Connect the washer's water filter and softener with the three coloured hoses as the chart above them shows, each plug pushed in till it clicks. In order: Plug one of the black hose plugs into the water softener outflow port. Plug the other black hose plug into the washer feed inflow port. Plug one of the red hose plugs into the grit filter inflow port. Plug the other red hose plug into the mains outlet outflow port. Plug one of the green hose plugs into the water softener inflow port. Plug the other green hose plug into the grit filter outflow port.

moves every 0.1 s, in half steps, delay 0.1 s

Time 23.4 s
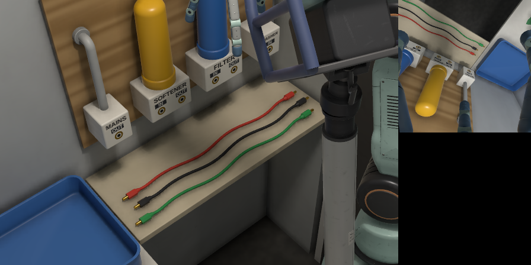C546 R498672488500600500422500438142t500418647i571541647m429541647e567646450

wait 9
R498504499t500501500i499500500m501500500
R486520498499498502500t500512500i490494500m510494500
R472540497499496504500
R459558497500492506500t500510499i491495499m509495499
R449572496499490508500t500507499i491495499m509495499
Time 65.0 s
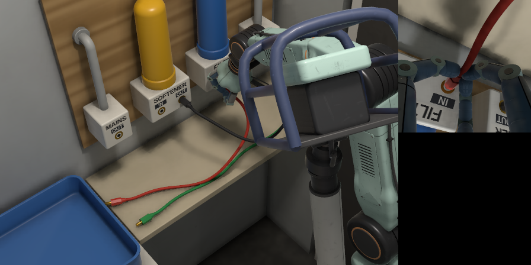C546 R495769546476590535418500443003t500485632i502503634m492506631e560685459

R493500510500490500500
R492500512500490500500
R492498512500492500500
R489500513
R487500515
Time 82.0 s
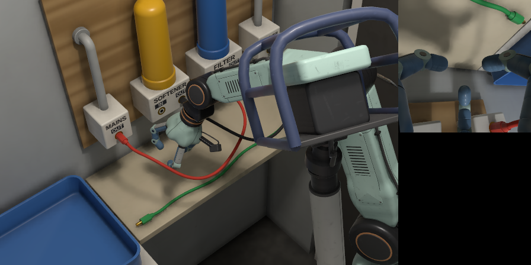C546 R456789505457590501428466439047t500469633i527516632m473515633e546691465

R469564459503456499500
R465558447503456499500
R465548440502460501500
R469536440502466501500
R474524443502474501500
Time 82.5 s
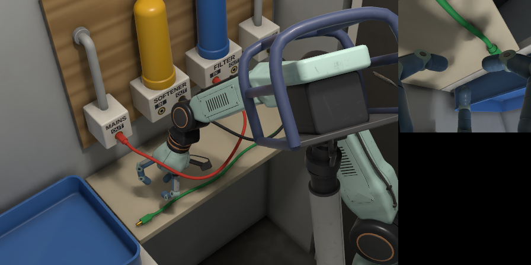C546 R447804491460591486457468415047t500469633i527516632m473515633e535697468

R481514454502482501500
R487506469500490500500
R493502483500494500500
hold
hold
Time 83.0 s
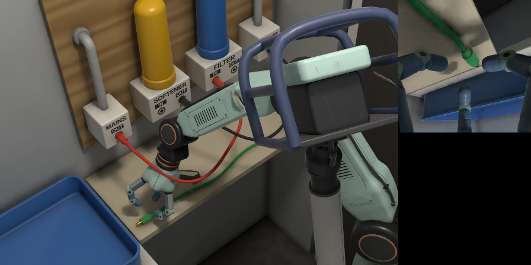C546 R443807482463591482468469410047t500469633i527516632m473515633e532699467

hold
R497510497t500503500i496498500m505497500
R495520496
R495530496i496497500m505497500
R497532497502500501500t500506500i496497500m505497500
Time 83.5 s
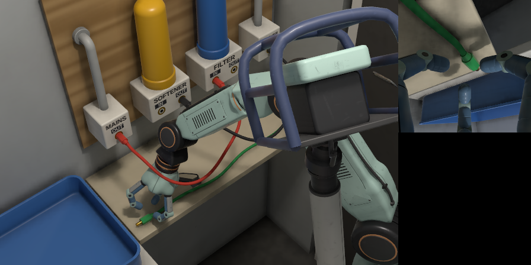C546 R442811481463591482468469410039t500472633i524514632m478513633e529700468

R499528497t500506500i496497500m505497500
R499522497i496498500m505497500
R500512500t500503500i496498500m505497500
R501510498t500503500i496498500m505497499
Rt500503500i496498500m505497499
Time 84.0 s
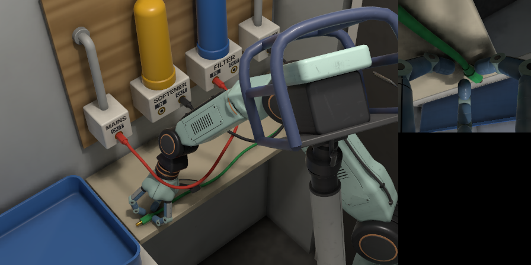C546 R442815481462591483469470410024t500479632i518510632m485508633e528702469

R499510496t500504500i498499500m502499500
Rt500504501i500500499m500501500
R499510497t500504501
R499510497t500504501
Rt500504500
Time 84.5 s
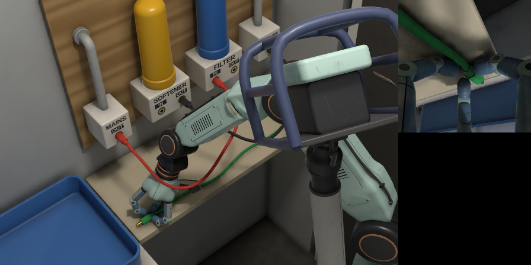C546 R442815482462591483469470410019t500485633i518511632m485508633e527702469

R499510496t500504500
Rt500504500
Rt500504501
Rt500503501
Rt500499500
